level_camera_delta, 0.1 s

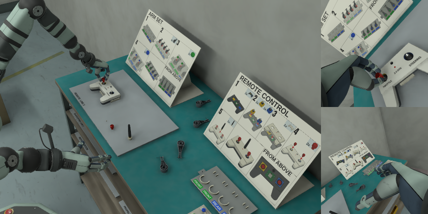R -197 836 748, 42 40 81, 85 13 -51, 81, tips 13 -10 103, 18 89 104, 3 90 105, -11 90 102. L -266 1036 1378, -1 100 -1, -80 -1 -60, 11, tips 13 -27 104, 20 -51 106, 5 -50 105, -8 -35 52. Base. Camera 1099, 0 66 75, 100 0 0

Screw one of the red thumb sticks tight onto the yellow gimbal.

R500500501500500500500 L500501500500544500489t500498499i500502500m500501500r500500500 B500500500
